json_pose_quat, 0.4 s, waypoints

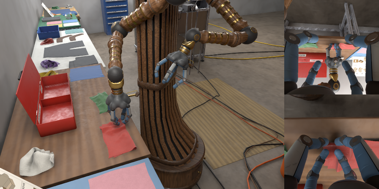R -119 -538 877, 0 0 -100, 3 -100 0, 30, tips 0 -24 179, 24 0 179, 0 25 179, -24 0 179. L 57 -294 1049, -36 -45 -82, 91 1 -40, 100, tips 0 60 179, 60 0 179, 0 -59 179, -60 0 179. Base. Camera 443 -1317 1599, -41 76 -51, 89 45 -3
{"right": {"position": [-0.119, -0.538, 0.877], "rotation": [0.001, 1.000, 0.014, -0.001], "gripper": 0.030, "thumb": [0.000, -0.024, 0.179], "index": [0.024, 0.000, 0.179], "middle": [0.000, 0.025, 0.179], "ring": [-0.024, 0.000, 0.179]}, "left": {"position": [0.057, -0.294, 1.049], "rotation": [0.019, 0.634, 0.712, -0.301], "gripper": 0.100, "thumb": [0.000, 0.060, 0.179], "index": [0.060, 0.000, 0.179], "middle": [0.000, -0.059, 0.179], "ring": [-0.060, 0.000, 0.179]}, "base": [0.000, 0.000, 0.000]}

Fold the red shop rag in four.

{"right": {"position": [-0.120, -0.539, 0.879], "gripper": 0.038, "thumb": [0.000, -0.029, 0.179], "index": [0.029, 0.000, 0.179], "middle": [0.000, 0.030, 0.179], "ring": [-0.029, 0.000, 0.179]}, "left": {"middle": [0.000, -0.060, 0.179]}}
